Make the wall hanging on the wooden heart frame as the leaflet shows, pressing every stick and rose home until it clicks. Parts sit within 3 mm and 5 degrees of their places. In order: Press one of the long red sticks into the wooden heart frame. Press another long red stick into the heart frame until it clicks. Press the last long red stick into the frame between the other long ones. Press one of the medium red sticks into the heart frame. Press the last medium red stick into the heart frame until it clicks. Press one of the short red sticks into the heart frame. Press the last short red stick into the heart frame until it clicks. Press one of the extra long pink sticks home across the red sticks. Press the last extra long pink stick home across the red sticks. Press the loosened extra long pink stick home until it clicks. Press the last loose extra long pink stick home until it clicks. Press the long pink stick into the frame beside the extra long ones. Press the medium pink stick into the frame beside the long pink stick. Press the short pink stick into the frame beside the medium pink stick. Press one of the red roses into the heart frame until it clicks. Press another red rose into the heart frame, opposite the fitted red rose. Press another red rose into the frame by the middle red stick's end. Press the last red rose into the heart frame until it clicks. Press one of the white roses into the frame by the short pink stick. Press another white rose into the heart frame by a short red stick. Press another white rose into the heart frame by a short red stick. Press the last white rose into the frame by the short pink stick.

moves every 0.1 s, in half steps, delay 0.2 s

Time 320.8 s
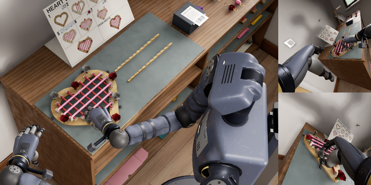C557 R476893471474588539451453574031t515524624i524570626m507570626r490540563l478540558e572881471 L436847417508591540491540409096t515512623i521394624m504394625r487393622l472396602e498824346

R503508494
R500514500
R502518500
R500524500l501499501
R500528502
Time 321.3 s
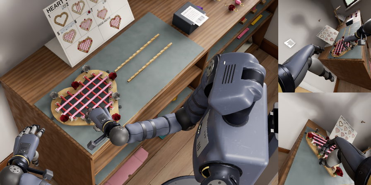C557 R478893468478592532449461577032t515524624i524570626m507572625r490540566l478540559e571881468 L436846417508591540491540409096t515512623i521394624m504394625r487393622l472396602e498824346

R500528502
R500528502497500495500m499497501
R499528504m499496501
R499528504m499495502
Rm500494502
hold
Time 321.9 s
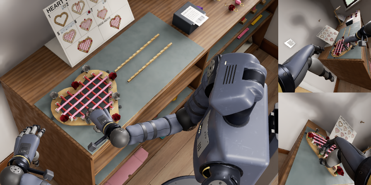C557 R478894468477591534450459576033t515524624i524570626m506573624r490540566l479539560e572881468 L437846416508591540491540409096t515512623i521394624m504394625r487393622l472396602e498824346

R501526504t500494500i500505500m500499503
R499514504t500491500i500509500m500504503
R499500504m500505503
R499484506t500495500m500506503e489498504
R499468506m500507502e485496506
R505442507498496500500m500502499
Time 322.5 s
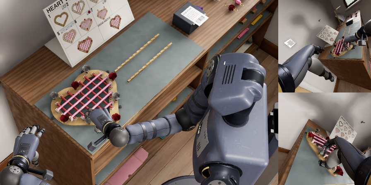C557 R478892468479592532449462577048t515515624i524579626m506578627r490540566l479539560e571881468 L436847417508591540492540409096t515512623i521394624m504394625r487393622l472396602e498824346

R513426510500492500500m500500498
R524420526500484500500m500499498
R534426540500476500500
R541440547502474500500e528502563
R541452545502478500500
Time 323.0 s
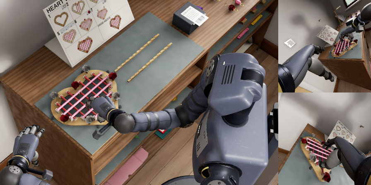C557 R483874473476593529440462571050t515514624i524579626m506579626r490540566l479539560e571881474 L436847417508591540491540409096t515512623i521394624m504394625r487393622l472396602e498824346

R533466536500484500500
R521480522500488500500
R509492509
hold
R500500502
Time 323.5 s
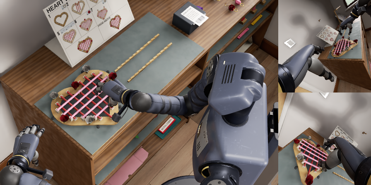C557 R490866481471592526431461561050t515514624i524579626m506579625r490540566l479539560e577881485 L436847417508591540491540409096t515512623i521394624m504394625r487393622l472396602e498824346

hold
hold
hold
hold
hold
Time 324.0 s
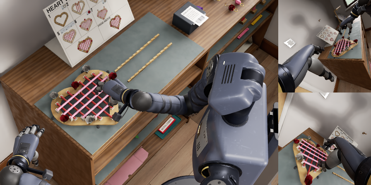C557 R490866482471592526431461561050t515514624i524579626m506579625r490540566l479539560e576881485 L436847417508591540491540409096t515512623i521394624m504394625r487393622l472396602e498824346

hold
hold
hold
hold
hold
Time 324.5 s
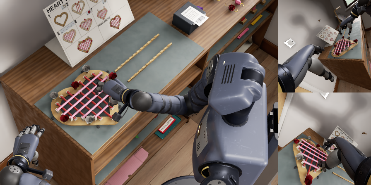C557 R490866482472592526431461561050t515514624i524579626m506579625r490540566l479539560e576881485 L436847417508591540491540409096t515512623i521394624m504394625r487393622l472396602e498824346

done
